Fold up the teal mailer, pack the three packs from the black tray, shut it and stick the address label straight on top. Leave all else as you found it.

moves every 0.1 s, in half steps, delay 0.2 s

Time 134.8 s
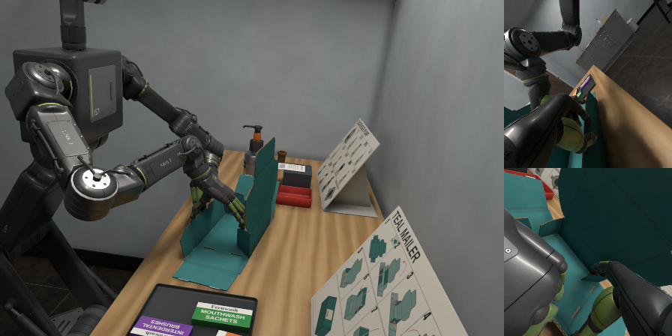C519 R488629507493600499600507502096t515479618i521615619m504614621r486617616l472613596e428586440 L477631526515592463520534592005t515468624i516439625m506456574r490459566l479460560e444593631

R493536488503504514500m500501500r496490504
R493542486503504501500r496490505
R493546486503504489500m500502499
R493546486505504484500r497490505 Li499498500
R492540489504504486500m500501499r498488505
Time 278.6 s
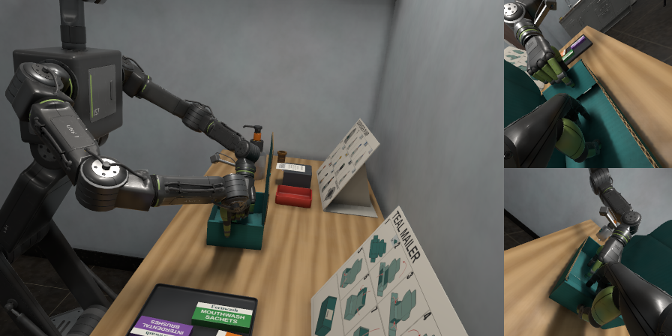C519 R496634508501599516505484599023t516521624i515574625m506545571r490541562l478539557e435579442 L501644541500600500504500600027t517484624i515427624m506457573r490460565l478461559e457583620

R500508509470496502500t500505499i501495499r500500498l500500498
R501512511469498501500t501500500i500501500m500501500r500500499l500500499
R500518509472500499500t500497500i499503500m500500502r500500501l500499501
R499524507482500500500t500498500i499504501
R500524504m500500501r500500501
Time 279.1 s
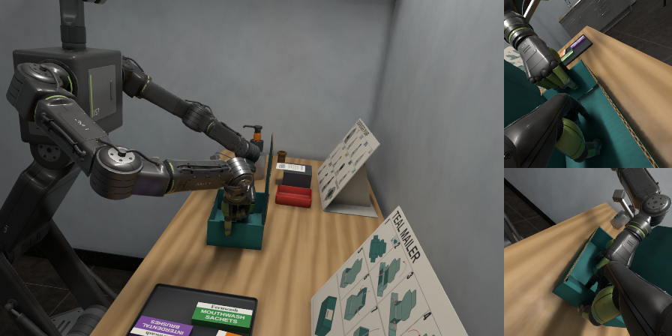C519 R496636509500599490503510599018t516524624i516571624m506544571r490540563l479539557e441574447 L501644541500600500504500600027t517484624i515427624m506457573r490460565l478461559e457583620

R500516500498500501500
hold
Rt500502500i500499500
Rt500503500i500498500
hold
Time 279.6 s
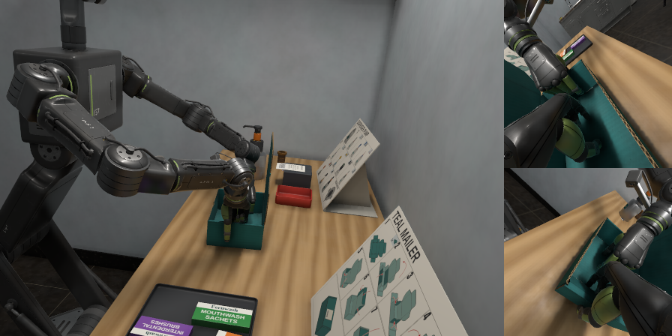C519 R496640509500599484503516599022t515522624i515574625m506544573r490540564l478539558e442575449 L501644541500600500504500600027t517484624i515427624m506457573r490460565l478461559e457583620

hold
Rt501512498i502488498r500500501
R502500499t502525493i503476494m500500498r500501499l501501499
R501500497t503535487i505467488m500500497r500500497l501501497
R500498500t503533487i503477491m500500497
R501498502t503535486i502477491m500500497r500500497
R500496500503500501500i501479491m500500497l500501498
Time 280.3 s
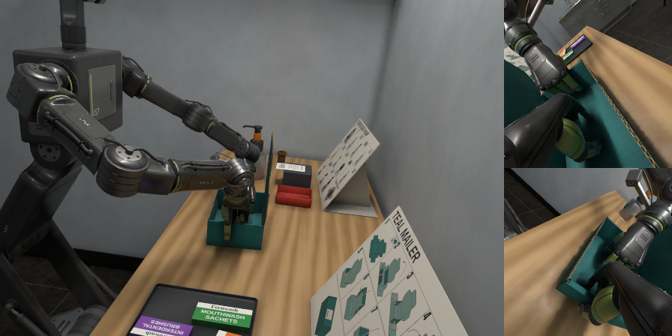C519 R496640508500599484503516599010t516527623i519561623m506544571r490541563l479540556e442575448 L501644541500600500504500600027t517484624i515427624m506457573r490460565l478461559e457583620

R502496499504500500500i504480492m500500497r500500497l500501498
R502496499t504534485i503483492m500500497r500501497l500501498
R501494497504502500500t504534485m500500497l500501498
R501494497506502499500t504534485i502486494m500500497l500501498
R501494497m500500497r499501498
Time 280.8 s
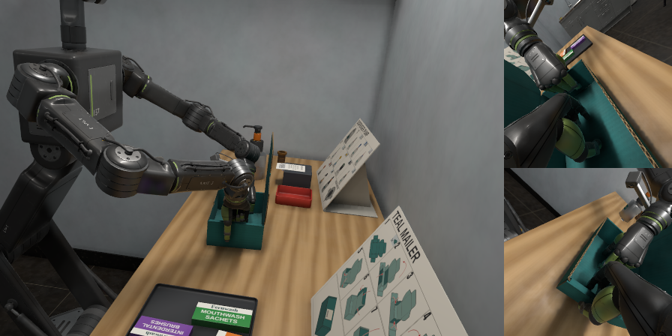C519 R496640508499599485502515599006t516529623i517555622m506544567r490543560l479541553e441575448 L501644541500600500504500600027t517484624i515427624m506457573r490460565l478461559e457583620

R501492497506502499500i502488495m500500497
R501492497508502498500l500500499
R501492497509502500500
hold
R501492497506502499500e497494490
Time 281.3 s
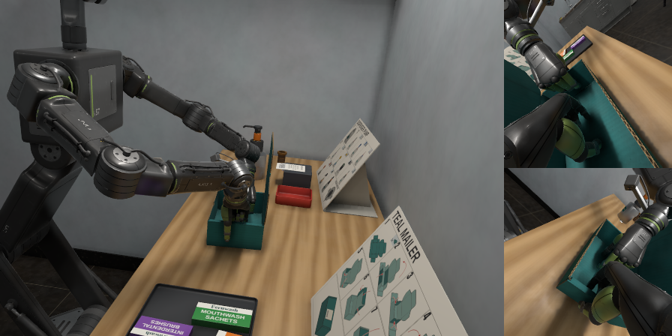C519 R496640508500599487502513599006t516529623i517555622m506547565r489546559l478542551e440575447 L501644541500600500504500600027t517484624i515426624m506457573r490460565l478461559e457583620

Rt505534485
hold
hold
R502494499t504525491i501495499
R503496501502504499500t503519494i500501501m500499498
R501498502500504500500t503515495i500505501
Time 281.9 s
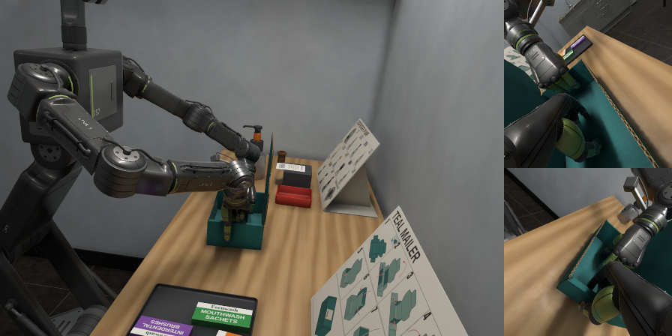C519 R496640508500599488501512599006t516529624i517555622m506547565r489546559l478542551e441575447 L501644541500600500504500600027t517484624i515426624m506457573r490460565l478461559e457583620

R502500504500502500500t502513496i499506501
R500504504t502511497i499507501
R500508504500502500500t500508498i500501500
R499512503t499507498i500499500m500499499r500499499
R499514503501500502500t499506499i500499500
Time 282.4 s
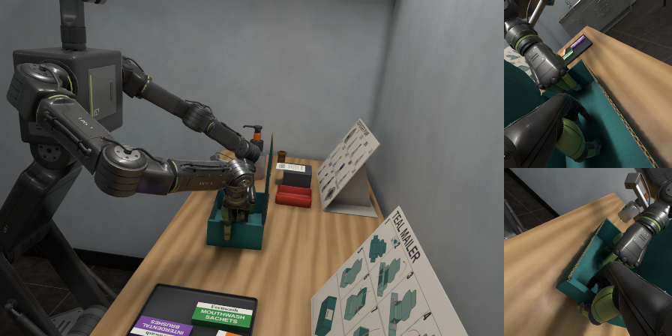C519 R496640508501599486503514599011t517528624i516562623m506546563r489545558l478541551e441574447 L501644541500600500504500600027t517484624i515427624m506457573r490460565l478461559e457583620

Ri500501501m500499500r500499499
Ri500502501
Rt500507498r500499499
R502500499500500500500t500507499m500499501r501498499 L500500500500500500500
hold
